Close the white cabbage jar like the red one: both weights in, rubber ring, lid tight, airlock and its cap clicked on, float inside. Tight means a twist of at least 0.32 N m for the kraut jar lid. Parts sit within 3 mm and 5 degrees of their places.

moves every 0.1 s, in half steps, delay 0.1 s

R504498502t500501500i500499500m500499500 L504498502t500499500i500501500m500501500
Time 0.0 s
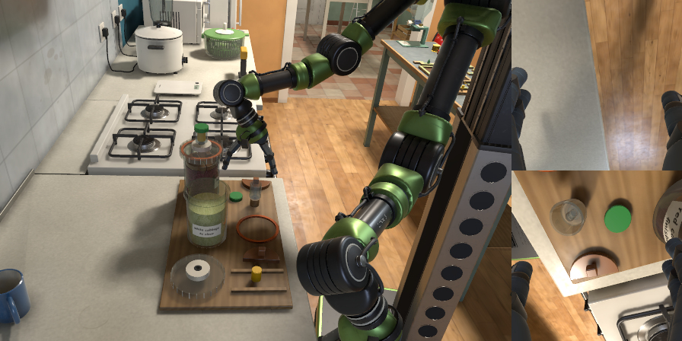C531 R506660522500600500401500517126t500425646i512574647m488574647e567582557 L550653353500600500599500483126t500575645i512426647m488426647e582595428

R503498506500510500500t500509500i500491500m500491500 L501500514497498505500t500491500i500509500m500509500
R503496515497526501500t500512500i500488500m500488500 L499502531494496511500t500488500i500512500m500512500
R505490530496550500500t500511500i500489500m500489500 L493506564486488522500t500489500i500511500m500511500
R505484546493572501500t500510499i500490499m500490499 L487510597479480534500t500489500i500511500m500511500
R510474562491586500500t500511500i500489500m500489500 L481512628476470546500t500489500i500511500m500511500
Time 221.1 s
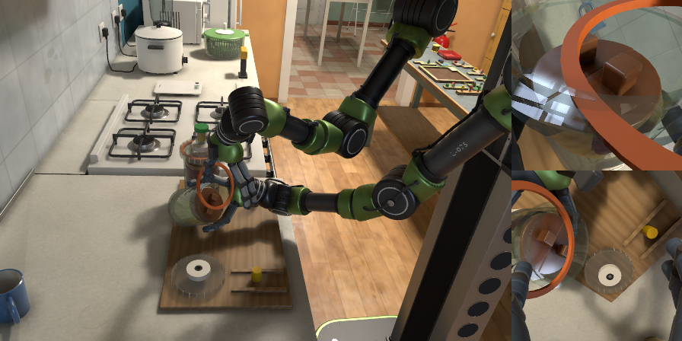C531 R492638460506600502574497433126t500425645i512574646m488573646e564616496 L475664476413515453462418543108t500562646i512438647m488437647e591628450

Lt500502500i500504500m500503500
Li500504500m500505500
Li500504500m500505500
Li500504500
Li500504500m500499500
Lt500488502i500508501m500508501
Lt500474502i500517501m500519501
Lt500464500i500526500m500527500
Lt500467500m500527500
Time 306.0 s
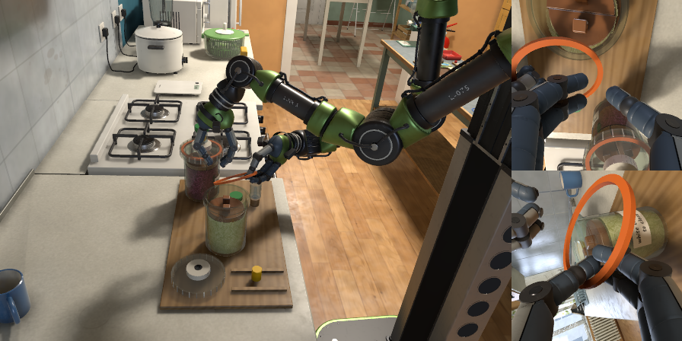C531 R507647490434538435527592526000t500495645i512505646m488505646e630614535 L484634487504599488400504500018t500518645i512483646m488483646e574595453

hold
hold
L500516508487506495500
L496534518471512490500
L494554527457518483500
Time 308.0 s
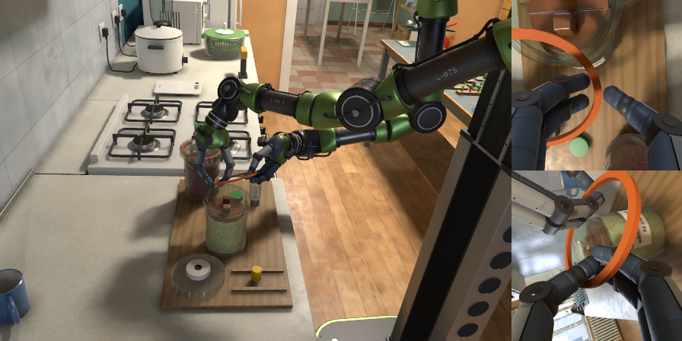C531 R507647489434538435527592526000t500495645i512505646m488505646e630614535 L483652489512590458402517509011t500514645i512486646m488486646e566582464

Lt500495500i500504500
Lt500499500i500504500m500505500
Li500499500m500505500
Lt500496498i500502499m500502499
Lt500490496i500505498m500504498
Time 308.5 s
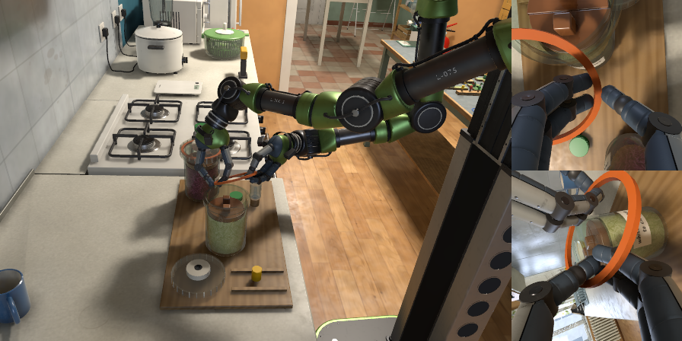C531 R507647490434538435527592526000t500495645i512505646m488505646e630614535 L483652489512590458402517509007t500513646i512487647m488491647e566582464

Lt500486494i500509496m500507496
Lt500486494i500510496m500509496
hold
Li500510496
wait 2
Rt500500499i500501500m500499500
Rt500491501i500509501m500509501
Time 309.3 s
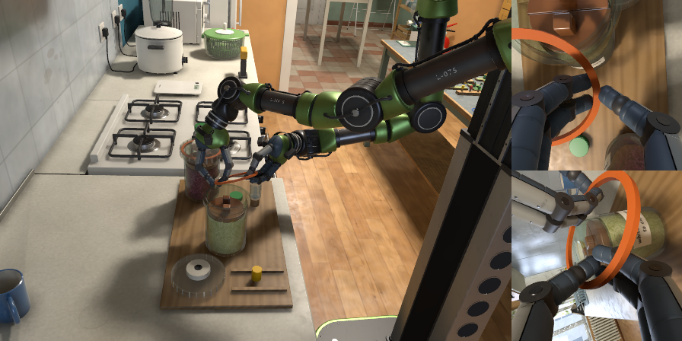C531 R507647490434538435527592526000t500495645i512505646m488505646e630614535 L483652489512590458402517509003t500510645i512488646m488491646e566582464

Rt500481501i500519501m500519501
Rt500479501i500520500m500521500
hold
hold
hold
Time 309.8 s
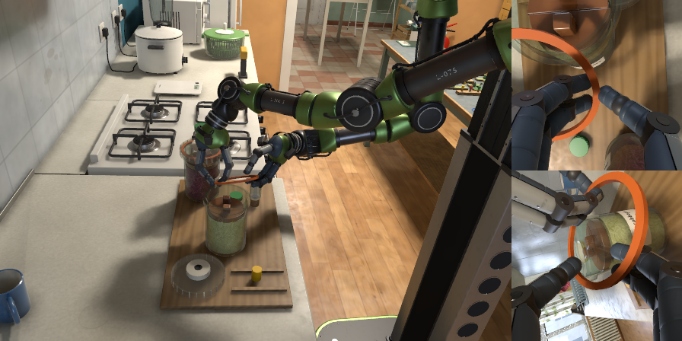C531 R507647490434538435527592526032t500474646i512524647m488524647e630614535 L483652489512590458402517509003t500509645i512488646m488491646e566582464

hold
R502500498i500501500
R502502498
R504504499
hold
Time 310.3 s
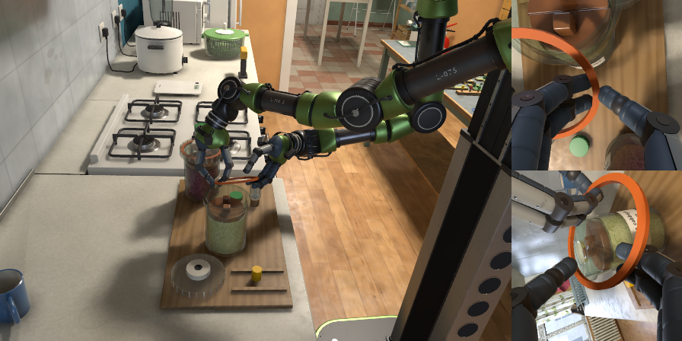C531 R507647490434538435527592526038t500472646i512527647m488527646e630614535 L483652489512590458402517509003t500509645i512488646m488490646e566582464

Lt500489495m500510495
hold
hold
R507496506 L502490498
R514494511 L502482498
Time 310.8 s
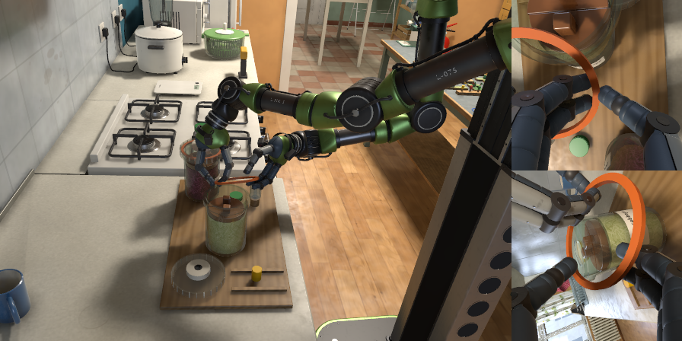C531 R507648490434538435527592526038t500472646i512527647m488527646e630614535 L483652489512590458402517509003t500509645i512488646m488490646e566582464

R523492519 L503474496
R528490522 L503470495504498503500
R533486527 L501468484511494506500
R538478532 L497466473520488510500
R541474537 L494466460530484514500
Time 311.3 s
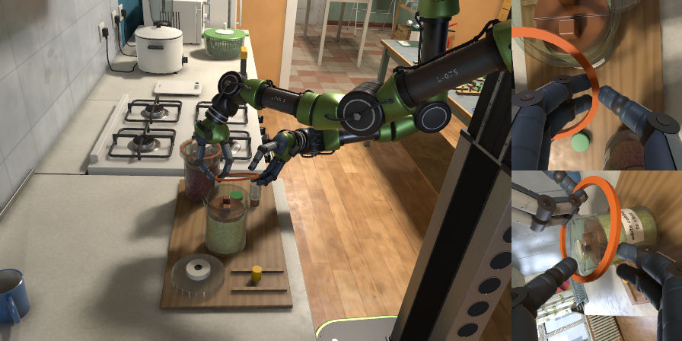C531 R511646493434538435527592526038t500472646i512527647m488527646e634613534 L483647488511591460402516509003t500509645i512488646m488490646e567584463

R541472537 L491468453534480515500
R538474532 L491472445536480515500
R531478527 L492478439532482515500
R521486517 L493484435530484514500
L493490433526486513500
